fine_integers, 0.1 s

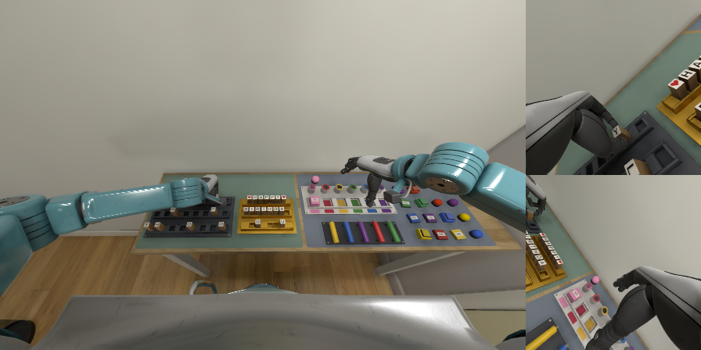R 399 -272 202, 0 -1 -100, 96 30 0, 96, tips 15 -12 123, 21 106 124, 4 106 125. L 451 178 54, 0 0 -100, -100 -1 0, 11, tips 15 -28 124, 15 -65 125, 7 -43 74. Base. Head 0 53. Camera 115 0 625, 61 0 -80, 0 -100 0
39868,-27187,20174,18614,25235,-32,9600,1503,-1201,12308,2122,10563,12425,404,10632,12533,45063,17775,5370,22305,-22116,9,1117,1523,-2804,12444,1491,-6517,12539,672,-4325,7393,0,0,0,11,9202

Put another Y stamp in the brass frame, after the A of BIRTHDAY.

39868,-27188,20173,18614,25234,-32,9600,1500,-1198,12308,2123,10560,12426,403,10630,12534,45062,17773,5271,22313,-22115,9,460,1523,-3304,12444,1591,-6017,12539,665,-4283,7358,0,-1,0,6,9202
